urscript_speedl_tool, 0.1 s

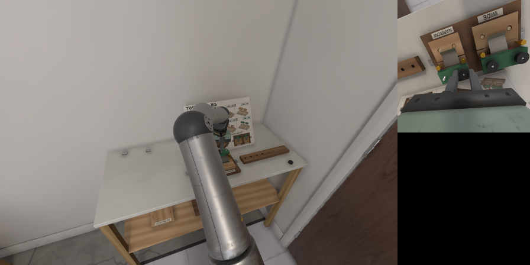R 104 596 644, 0 100 0, -100 0 -9, 25. Base. Camera 677, 0 59 81, 100 0 0

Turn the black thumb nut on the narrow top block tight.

speedl(in_tool([0.000, 0.000, 0.000, 0.00, 0.00, 0.00]), a=5)
rq_move(208)
set_base([0.000, 0.000, 0.00])
